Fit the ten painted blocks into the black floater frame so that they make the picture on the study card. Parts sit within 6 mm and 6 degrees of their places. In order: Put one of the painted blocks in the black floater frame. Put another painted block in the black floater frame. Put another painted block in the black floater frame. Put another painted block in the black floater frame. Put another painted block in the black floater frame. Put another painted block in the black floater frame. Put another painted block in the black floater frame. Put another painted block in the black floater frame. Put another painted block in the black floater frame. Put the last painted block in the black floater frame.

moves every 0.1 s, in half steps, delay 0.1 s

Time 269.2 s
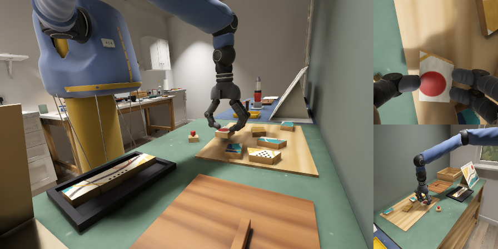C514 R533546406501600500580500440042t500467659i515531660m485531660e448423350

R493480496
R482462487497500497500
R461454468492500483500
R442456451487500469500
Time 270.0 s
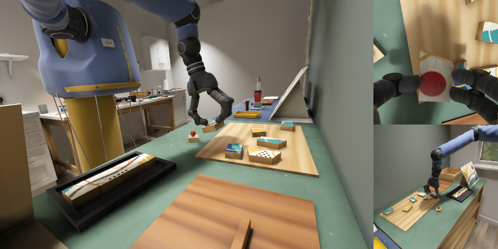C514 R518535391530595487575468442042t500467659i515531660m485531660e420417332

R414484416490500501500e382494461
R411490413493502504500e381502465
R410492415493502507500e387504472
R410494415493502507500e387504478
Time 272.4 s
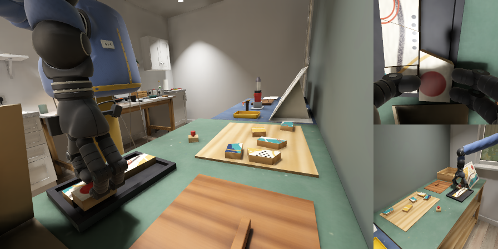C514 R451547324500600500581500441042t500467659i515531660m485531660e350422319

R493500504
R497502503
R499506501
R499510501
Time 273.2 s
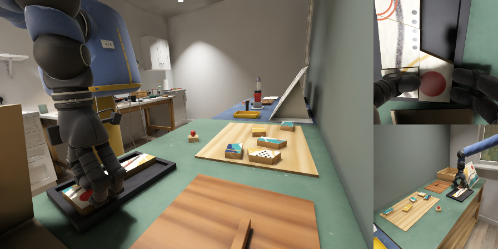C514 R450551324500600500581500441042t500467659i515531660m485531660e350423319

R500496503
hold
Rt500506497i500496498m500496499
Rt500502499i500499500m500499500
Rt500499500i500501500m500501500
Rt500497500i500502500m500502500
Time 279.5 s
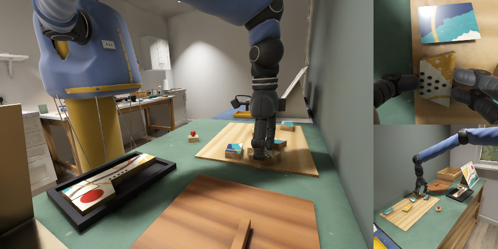C514 R550552362500600500549500587043t500466659i515532660m485532661e449422351

Rt500502499i500499499m500499499
R499498501t500505498i500498499m500498499
Ri500497498m500497498
R499492501t500506498
R500486503m500495498
R500476503t500507497i500495498e507490507
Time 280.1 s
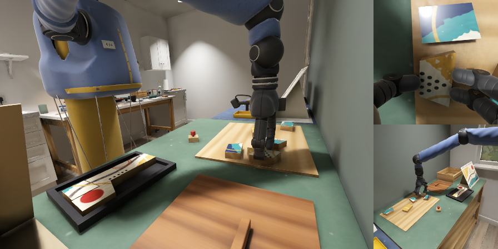C514 R550551362500600500549500587042t500467659i515532660m485531660e449421351

R498466504e506482506
R497470503
hold
hold
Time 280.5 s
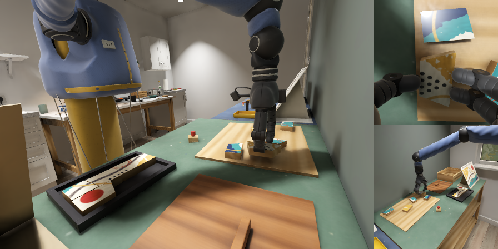C514 R549546362500600500549500587042t500467659i515532660m485531660e449418350

R500498503
hold
hold
R490478501500504500500
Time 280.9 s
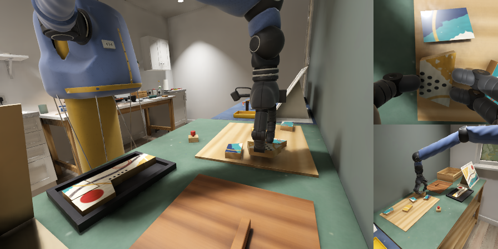C514 R550546362500600500549500587042t500467659i515532660m485531660e449418351

R479460498497510497500
R458452493490520484500e433468453
R439456489486528471500e395472431
R428462489485532464500e376490425
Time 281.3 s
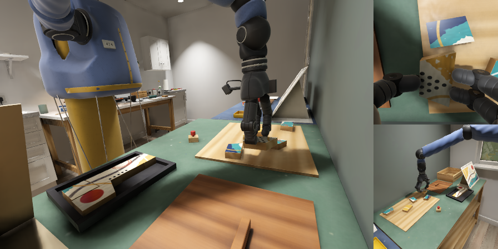C514 R543539360508600495558500581042t500467659i515532660m485531660e441413345

R425472489485534461500e374504432
R420478488487538460500e377514441
R407478484495546466500e375518448
R394480479506556475500e382514458
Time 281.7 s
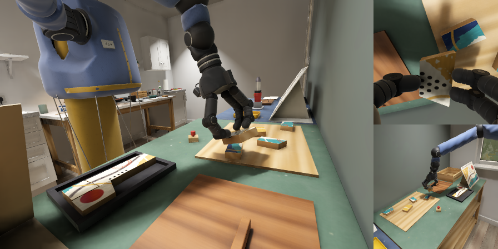C514 R527533357532592479577488562042t500467659i515532660m485531660e414411330

R387486475516560482500e393514466
R385492475519562488500e396516472
R387496475520562489500e401516478
R387502475520564492500
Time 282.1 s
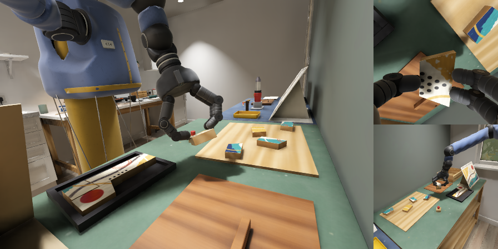C514 R503531351533591474594471520042t500467659i515532660m485532660e389414322

R389506474524562499500
R394512474528558509500
R402520472536554523500e456492498
R411524474539548532500
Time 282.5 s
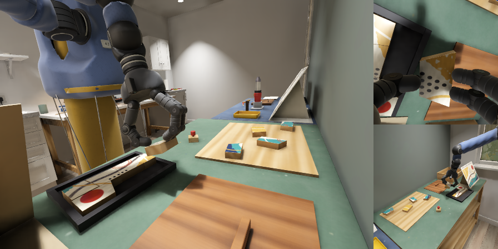C514 R478534345521595479592473471042t500467659i515532660m485532660e369417319

R427528479533540529500
R444532485525530520500
R463530491515520513500
R480522497507512507500
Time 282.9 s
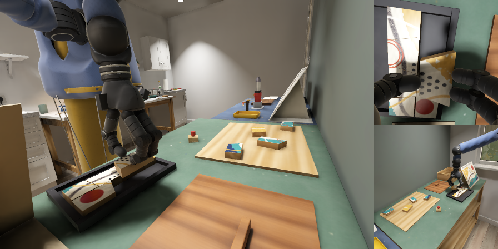C514 R463542340501600499582499443042t500467659i515532660m485532660e363418319

R493510501
hold
hold
hold
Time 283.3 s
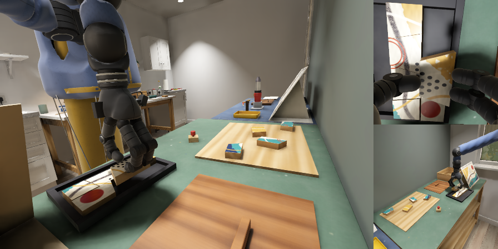C514 R462543340499600500581501441042t500467659i515532660m485532660e363419319

hold
hold
R500496503
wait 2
R501506501
R500516500500502500500
R499516501t500508496m500494498
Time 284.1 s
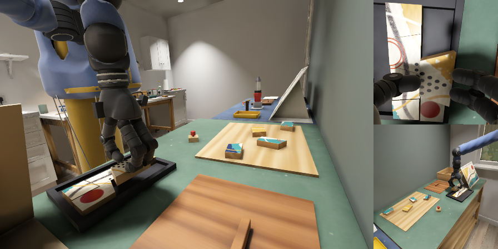C514 R462544340499600500581500441042t500467659i515532660m485532660e364419319

R497512503
R494506503499500499500
R491502503e494498500
R493500504
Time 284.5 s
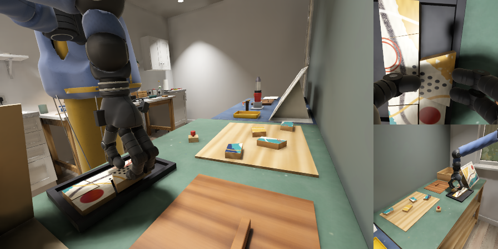C514 R462548340499600500580500440042t500467659i515532660m485532661e364421319

R498500504
R500506503
R499510501
R499510501
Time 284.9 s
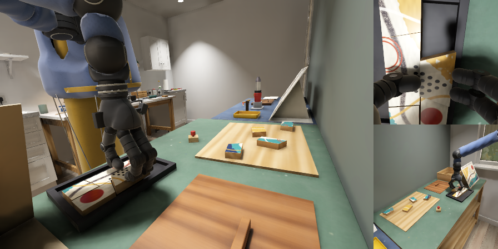C514 R461549340500600500580500440042t500467659i515532660m485532661e364420319

R499504501
hold
R499496501
hold
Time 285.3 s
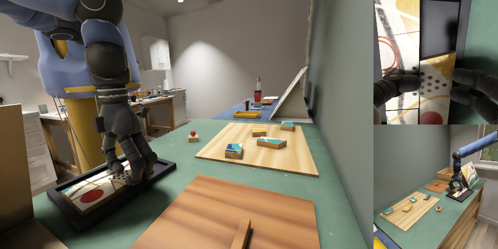C514 R461551340500600500580500440042t500467659i515532660m485532661e364421319

hold
Rt500506498i500496499m500495499
Rt500502499i500499499m500498499
Rt500499500i500501500m500501500
Rt500497500i500502500m500502500
Rt500496500i500503501m500503500
Ri500502500
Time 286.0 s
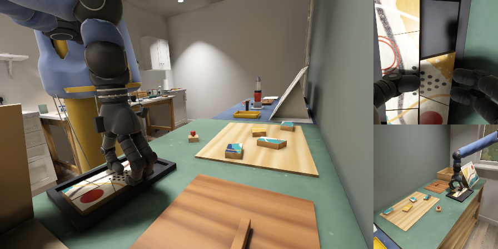C514 R461551340500600500580500440044t500466659i515533660m485533661e364421319

hold
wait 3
R500492503
R500484503
R505472509
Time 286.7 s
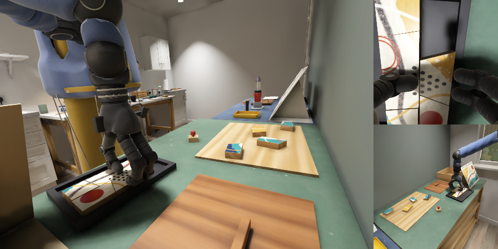C514 R461551340500600500580500440048t500464659i515534660m485535661e364421319

R515460516496498496500
R536450532486496486500
R556448549476494475500e513486502
R575454567468492467500e530488502
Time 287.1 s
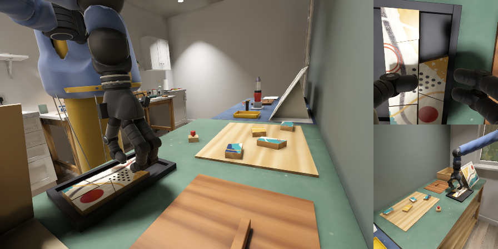C514 R465543343505600495581493442049t500464659i515535660m485535661e364419319

R586462575466492461500e545496504
R596468580479490470500e572500506
R601474580493488484500e593496511
R606480579500488492500e606486518
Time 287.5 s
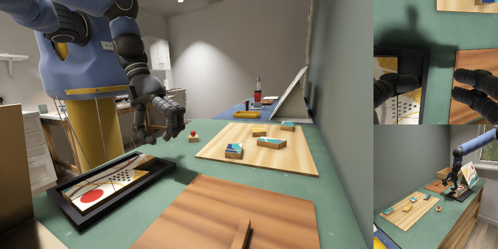C514 R484535357529593476579463451049t500463659i515535660m485535661e376417320

R603488579503488494500
R603486579503486494500
R604486580502486496500e601502530
R603494581502486496500e604502536
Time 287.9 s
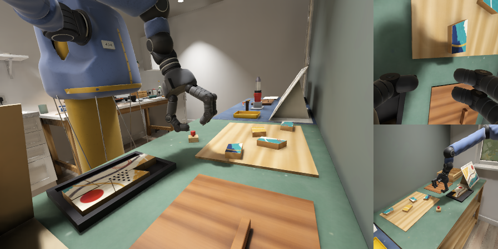C514 R508531374535591480582460458049t500463659i515535660m485535661e400414325

R602498580502488496500e595502539
R603500579502488493500e588510540
R604502577500486494500e591514546
R606508579503486500500e595516553
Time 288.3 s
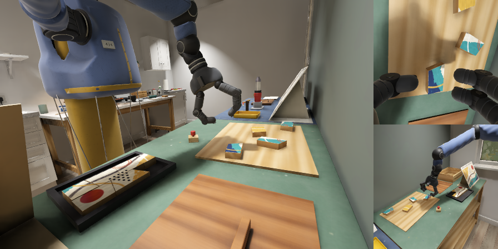C514 R531531391539591484584458466049t500463659i515535660m485535661e424414335

R602512577506488506500
R588512563508492520500e598526567
R574514551511494534500
R565514545510494540500
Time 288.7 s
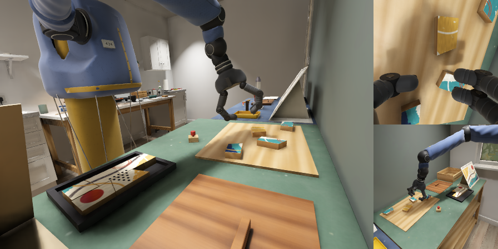C514 R553534407533594491590466472049t500463659i515535660m485535661e446417349

R561518544509494538500
R556524541508496534500
R540524531505498523500e574512589
R521520519501498510500e543504556
